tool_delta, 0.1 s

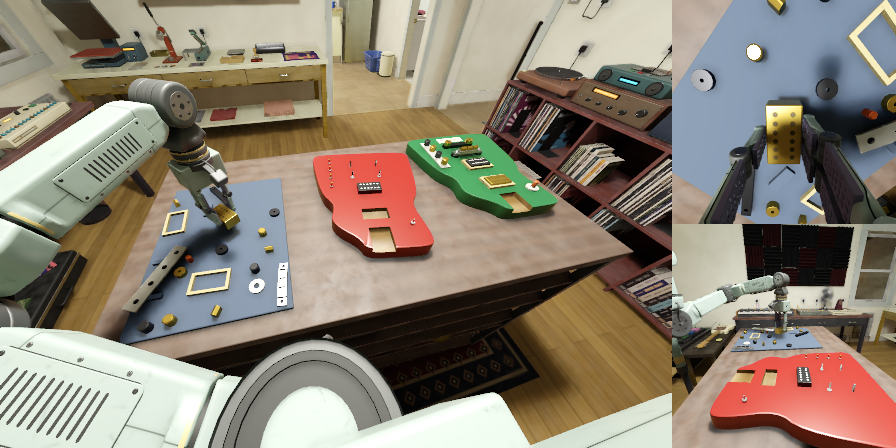R -283 388 395, 0 100 0, -58 0 -81, 37. Base. Head -14 48. Camera 465, 0 74 67, 100 0 0

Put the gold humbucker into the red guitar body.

R533472469500500492490 B500500500 E500500
